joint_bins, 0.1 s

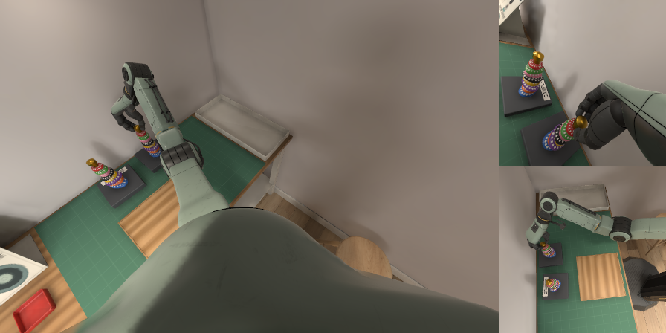R joints -24 58 56 29 -89 -47, 722 406 214, 0 0 -100, 23 97 0, 21, tips 18 34 148, 31 75 149, 8 74 149, -13 49 73. Torso joints 615. Base. Camera 99 -9 780, 53 -7 -84, -13 -99 0

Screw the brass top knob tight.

125 121 142 114 131 154 13 128 130 127 128 127 128 128 127 128 128 128 127 128 128 128 128
